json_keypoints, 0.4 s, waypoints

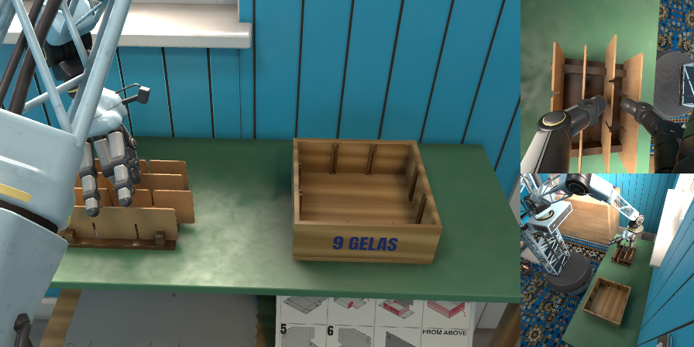R 720 27 110, -22 -33 -92, -97 4 22, 19, tips 0 -13 176, 30 126 156, 0 30 178, -30 126 156. Camera -69 -206 773, 77 -1 -64, -1 -100 0
{"arm": {"points": [746.9, 66.8, 220.0, 739.4, 26.0, 105.7, 701.0, 27.5, 114.5], "thumb": [0.0, -12.5, 176.0], "index": [30.3, 125.7, 156.0], "middle": [0.0, 30.2, 178.2], "ring": [-30.3, 125.7, 156.0]}}

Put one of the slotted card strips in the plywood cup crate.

{"arm": {"points": [714.1, 71.5, 205.9, 731.4, 28.9, 93.3, 691.5, 30.8, 93.5], "thumb": [0.0, -12.7, 176.1], "index": [30.3, 127.4, 154.0], "middle": [0.0, 30.6, 178.3], "ring": [-30.3, 127.4, 154.0]}}
